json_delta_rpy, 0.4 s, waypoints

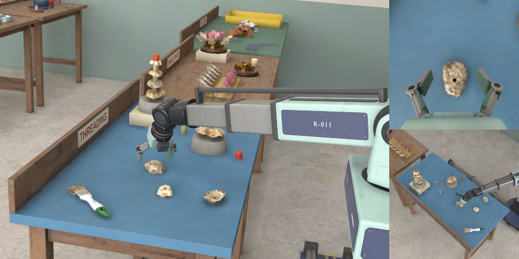R 720 -447 37, 28 -45 -85, -85 -52 0, 91. Base. Camera 300 1162 730, 17 -93 -33, -98 -20 7

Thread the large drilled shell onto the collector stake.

{"arm": {"position": {"x": -1.9, "y": -0.4, "z": -23.3}, "rotation": {"roll": -0.1, "pitch": 0.2, "yaw": 1.1}}, "base": {"forward": 0.0, "left": -0.1, "turn_left": 0.0}}
